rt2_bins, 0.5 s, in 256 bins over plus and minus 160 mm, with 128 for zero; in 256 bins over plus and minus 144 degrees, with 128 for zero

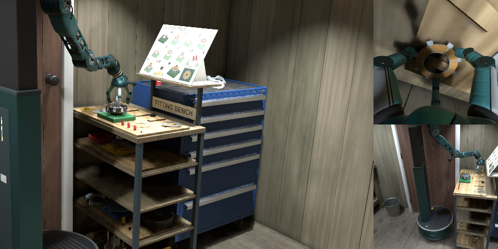R 603 184 875, 0 0 -100, -99 15 0, 90, tips 0 -56 152, 45 26 152, -45 26 152. Base. Camera -1072 -1739 1395, 74 63 -24, 66 -75 6

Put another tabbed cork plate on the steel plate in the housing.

0 79 74 165 128 128 115 126 128 128 128 128 128 128 128 128 128 128 128 128
